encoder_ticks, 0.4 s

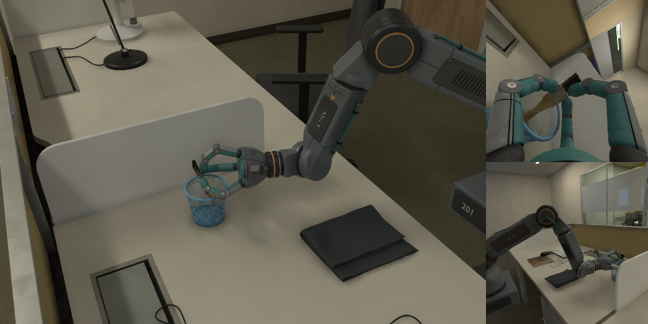R joints 31 57 103 139 86 -139, 725 -320 129, 96 -27 3, -25 -83 50, 22, tips 0 -23 133, 11 6 128, -19 11 133. Torso joints 410. Camera 983 522 758, -33 -75 -57, -91 42 -4
2399,2702,3216,3629,3028,462,22,0,-23,133,11,6,128,-19,11,133,410

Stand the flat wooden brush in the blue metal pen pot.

2399,2701,3216,3629,3027,463,30,0,-28,133,15,8,128,-23,14,133,410
